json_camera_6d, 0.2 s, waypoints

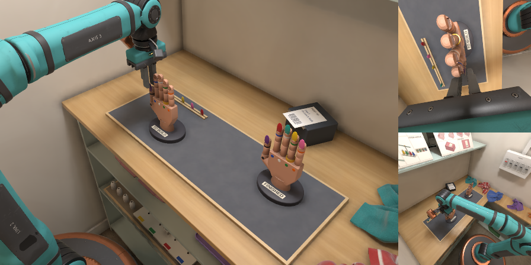R -152 -155 1059, 0 75 66, -72 46 -52, 14. Camera 1604, 0 -75 -66
{"arm": {"position": [-0.152, -0.155, 1.059], "rotation": [0.697, 0.472, -0.540, -0.717, 0.459, -0.525], "gripper": 0.014}}

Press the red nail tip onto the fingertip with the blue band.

{"arm": {"position": [-0.149, -0.170, 1.054], "rotation": [0.697, 0.469, -0.543, -0.717, 0.457, -0.526], "gripper": 0.014}}
